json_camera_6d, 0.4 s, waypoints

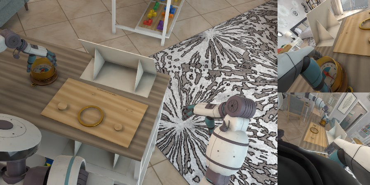R 262 147 1290, -7 65 76, -74 -55 40, 119, tips 21 -14 152, 30 130 154, 6 130 154. L -550 -148 1668, -8 64 77, -89 30 -35, 119, tips 21 16 151, 30 -132 153, 6 -127 155. Base. Camera 2143, 6 -65 -76
{"right": {"position": [0.262, 0.147, 1.290], "rotation": [-0.672, 0.533, -0.514, -0.738, -0.545, 0.398], "gripper": 0.119, "thumb": [0.021, -0.014, 0.152], "index": [0.030, 0.130, 0.154], "middle": [0.006, 0.130, 0.154]}, "left": {"position": [-0.550, -0.148, 1.668], "rotation": [0.451, 0.708, -0.543, -0.889, 0.301, -0.346], "gripper": 0.119, "thumb": [0.021, 0.016, 0.151], "index": [0.030, -0.132, 0.153], "middle": [0.006, -0.127, 0.155]}, "base": [0.000, 0.000, 0.000]}

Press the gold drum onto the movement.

{"right": {"position": [0.262, 0.148, 1.290], "rotation": [-0.672, 0.534, -0.514, -0.738, -0.546, 0.398], "gripper": 0.119, "thumb": [0.021, -0.014, 0.152], "index": [0.030, 0.130, 0.154], "middle": [0.006, 0.130, 0.155]}, "left": {"position": [-0.551, -0.146, 1.671], "rotation": [0.452, 0.710, -0.541, -0.888, 0.302, -0.346], "gripper": 0.110, "thumb": [0.022, -0.018, 0.157], "index": [0.029, -0.111, 0.158], "middle": [0.006, -0.115, 0.156]}, "base": [0.000, 0.000, 0.000]}
